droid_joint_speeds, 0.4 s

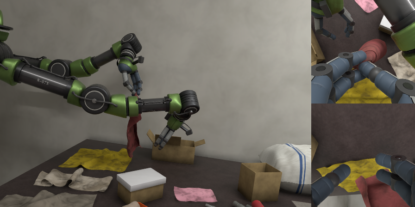R joints 25 66 32 48 -103 129, 693 -397 121, -34 34 -88, -70 -71 0, 32, tips 0 -25 145, 12 24 147, -12 24 146. L joints -39 78 43 52 -111 75, 586 -338 331, 16 -42 -89, -93 -36 0, 0, tips 0 2 144, 12 -5 148, -12 0 146. Torso joints 346. Camera 80 -1264 444, 55 83 -14, 84 -54 8

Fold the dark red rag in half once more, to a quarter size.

[0.00, 0.00, 0.00, 0.00, 0.00, 0.00, 0.74, 0.000, 0.000, 0.000, 0.000, 0.000, 0.000, 0.000, 0.000, 0.000, 0.00, 0.00, 0.00, 0.00, 0.00, 0.00, 1.00, 0.000, 0.000, 0.000, 0.000, 0.000, 0.000, 0.000, 0.000, 0.000, 0.000]
